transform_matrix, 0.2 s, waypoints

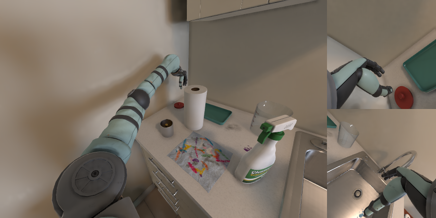R 488 -275 1163, 0 0 -100, 100 0 0, 81, tips 13 -10 103, 18 89 104, 3 90 105. L 672 518 1085, 5 1 -100, -98 -21 -5, 38, tips 13 -14 104, 18 -65 105, 3 -65 106. Base. Head 48 28. Camera 131 69 1373, 51 66 -55, 74 -67 -11
right matrix: -0.001 1.000 -0.002 0.488 1.000 0.001 0.001 -0.275 0.001 -0.002 -1.000 1.163; gripper: 0.081; thumb: 0.013 -0.010 0.103; index: 0.018 0.089 0.104; middle: 0.003 0.090 0.105
left matrix: 0.214 -0.975 0.052 0.672 -0.977 -0.214 0.010 0.518 0.001 -0.053 -0.999 1.085; gripper: 0.038; thumb: 0.013 -0.014 0.104; index: 0.018 -0.065 0.105; middle: 0.003 -0.065 0.106
base: 0.000 0.000 0.000
head: 0.841 0.490

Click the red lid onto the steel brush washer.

right matrix: 0.000 1.000 -0.004 0.488 1.000 0.000 0.000 -0.275 0.000 -0.004 -1.000 1.163
left matrix: 0.331 -0.941 0.067 0.675 -0.944 -0.330 0.024 0.543 -0.001 -0.071 -0.997 1.037; gripper: 0.039; thumb: 0.013 -0.013 0.104; index: 0.018 -0.066 0.105
head: 0.840 0.489
